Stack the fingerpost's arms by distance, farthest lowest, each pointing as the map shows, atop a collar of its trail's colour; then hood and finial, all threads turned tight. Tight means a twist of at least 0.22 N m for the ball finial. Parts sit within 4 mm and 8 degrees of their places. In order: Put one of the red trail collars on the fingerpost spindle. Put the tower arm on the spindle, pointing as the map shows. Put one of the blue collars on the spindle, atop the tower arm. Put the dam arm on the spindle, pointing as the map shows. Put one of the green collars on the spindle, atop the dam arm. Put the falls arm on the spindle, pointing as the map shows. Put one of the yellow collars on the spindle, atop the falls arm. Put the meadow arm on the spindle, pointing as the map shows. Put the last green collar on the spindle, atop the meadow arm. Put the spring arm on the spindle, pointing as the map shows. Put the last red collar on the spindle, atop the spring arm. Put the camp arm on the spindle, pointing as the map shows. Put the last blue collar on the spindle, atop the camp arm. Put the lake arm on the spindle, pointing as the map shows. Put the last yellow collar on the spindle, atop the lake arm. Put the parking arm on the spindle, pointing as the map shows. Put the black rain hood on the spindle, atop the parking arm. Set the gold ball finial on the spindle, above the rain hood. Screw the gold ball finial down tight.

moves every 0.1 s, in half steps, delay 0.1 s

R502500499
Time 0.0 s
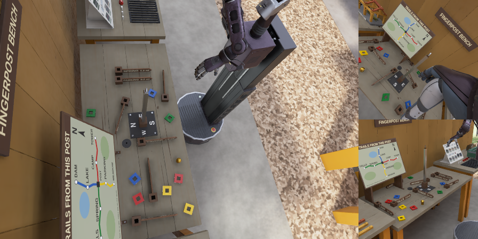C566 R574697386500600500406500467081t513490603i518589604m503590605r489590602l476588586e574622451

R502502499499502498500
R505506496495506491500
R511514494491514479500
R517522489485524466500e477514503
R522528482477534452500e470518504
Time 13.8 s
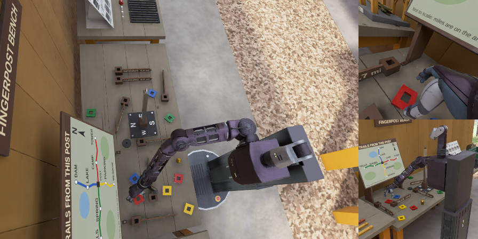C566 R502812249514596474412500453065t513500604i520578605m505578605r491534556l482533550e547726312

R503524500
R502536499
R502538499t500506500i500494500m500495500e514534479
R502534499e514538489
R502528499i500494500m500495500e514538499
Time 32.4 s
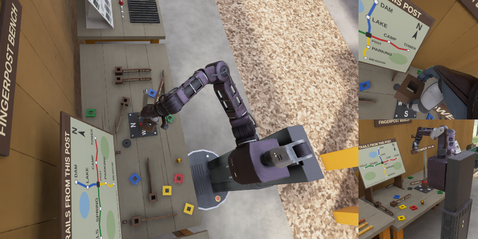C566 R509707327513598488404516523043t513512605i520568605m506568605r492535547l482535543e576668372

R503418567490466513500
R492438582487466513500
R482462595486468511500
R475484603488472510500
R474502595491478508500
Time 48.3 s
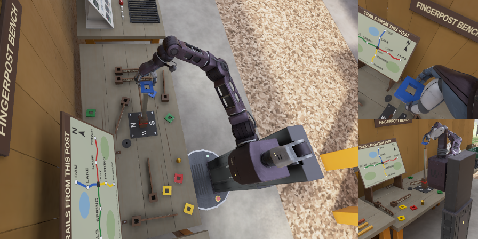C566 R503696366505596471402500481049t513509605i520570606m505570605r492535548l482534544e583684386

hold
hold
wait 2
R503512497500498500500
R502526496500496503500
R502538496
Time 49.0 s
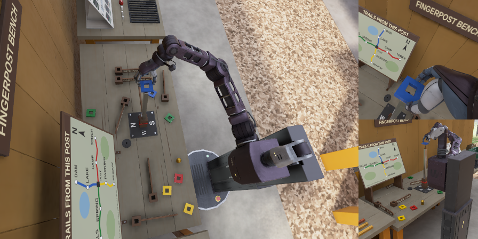C566 R503697367505596471402500481049t513509605i520570606m505570605r492535548l482534544e583685387

R502540499
R502534499
R503524497
R502516496
R500514497
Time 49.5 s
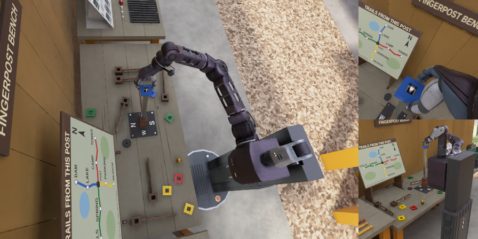C566 R503706367505596471402499480049t513509605i520570606m505570605r492535548l482534544e585690389

R502520499
R502528499
R502544499
R503560497
R502580499
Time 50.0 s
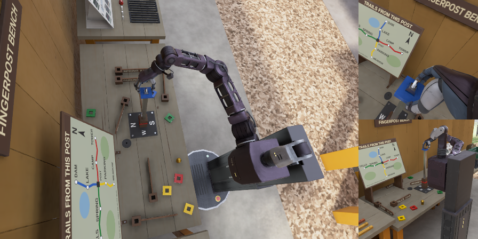C566 R502713367505596471402499480049t513509605i520570606m505570605r492535548l482534544e586693391

R502594499e516530513
R502600499e513524510
R502604496
R502604496
R502606499
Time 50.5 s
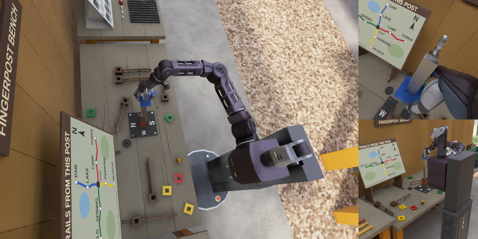C566 R502735367505596471402499480049t513509605i520570606m505570605r492535548l482534544e589701394

R502606499
R502604499
R502604499
R502604499
R502596499
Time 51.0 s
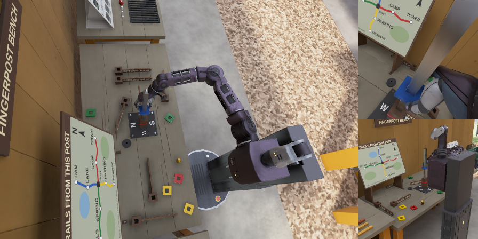C566 R502762367505596471402499480049t513509605i520570606m505570605r492535548l482534544e587707393

R502584499
R500570497
R503556497
R503540497
R502526499t500518497i499492499m500491498r500501499l500501499
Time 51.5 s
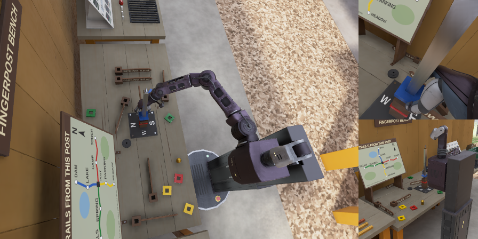C566 R502786367505596471402499480049t513509605i520570606m505570605r492535548l482534544e581713390

R502516499t500506500i500497500m500497500r500501500l500501500
R500508497t500499500i500501500m500501500r500499500l500500501
R502504499t500497500i500503500m500503500r500499500l500499501
Rt500495500i500505500m500505500l500499500
Rt500491500i500509500m500509500r500500503l500500501
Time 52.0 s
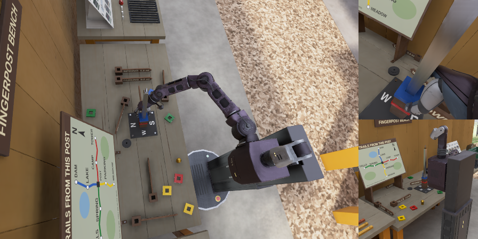C566 R502791367505596471402499480053t513507605i520572606m505572605r492534548l482534544e580716389

Rt500493500i500505500m500506500r500499503l500500503
Rt500496500m500503500r499501505l500499503
R500494500r500500504l500500502
R499488508t500501500l500500501
R498480517r500499502l501500501
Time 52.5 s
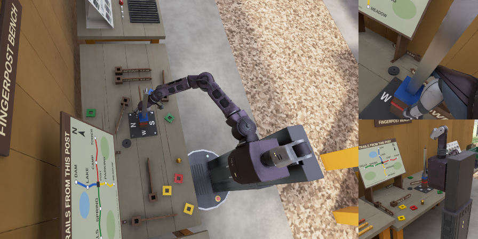C566 R502791367505596471402499480067t513499605i520578606m505579605r492534552l482533547e580716389

R497472525r500500502l501500503
R501470530498502501500
R511474530497504500500
R530480530494510502500l500500501
R551484528491518505500
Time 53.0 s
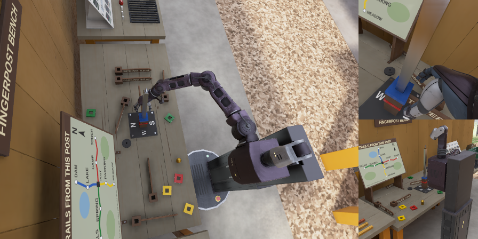C566 R502785374504595470402498481066t513500605i520578606m505579605r492534555l482533550e583714391

R572486532488526507500t500502500i500499500m500498500
R585488534486530509500t500510501i500495501m500495500r500500499l500500499
R593490532485530510500t500504500i500498500m500497500r499500500
R593492525484530508500t500512500i500494500m500494499r500500498l500500498
R589496515485532507500t499495499i500502499m500502500r500500501l500500501
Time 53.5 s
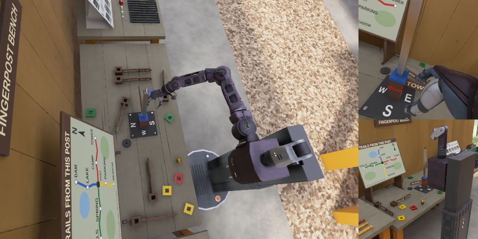C566 R520782383490591461400491504057t513506605i520575606m505575605r492534555l482533550e605712400

R581498504489530506500
R569500496491526505500l500500501
R554500490493520503500
R537502488494516502500
R525502490496510501500
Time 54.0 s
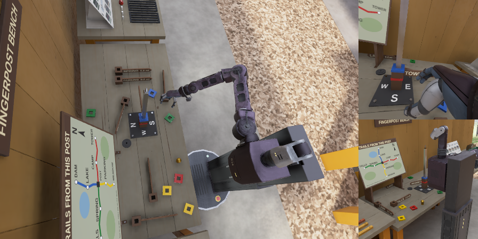C566 R539781384475586456405487529063t512502604i520577605m505577605r492534556l482533550e625708402

R514502491497506500500
hold
hold
hold
hold
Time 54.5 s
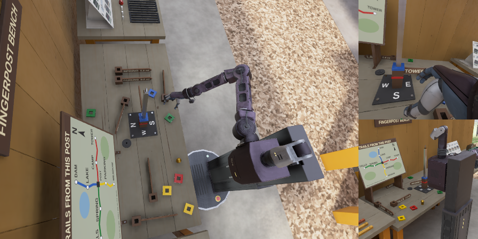C566 R542782383472585456407487535063t512501604i520577605m505577605r492534556l482533550e628707401

hold
R497498497
R496500495
R497500497
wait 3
B503499496
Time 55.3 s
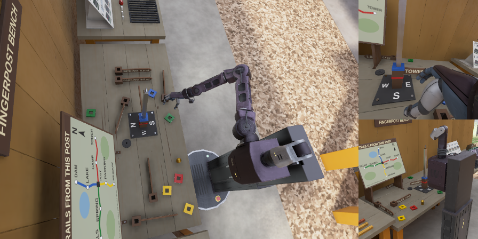C566 R542782383472585456407487535063t512501604i520577605m505577605r492534556l482533550e628707401

B512495484
B525490467
B537485450
B545481439
B550478433
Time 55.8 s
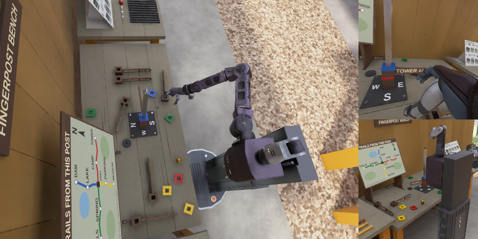C566 R541782394468585459410487542063t512501604i520577605m505577605r492534556l482533550e628707405

B550479433
B546481438
B538484449
B527489463
B515494480
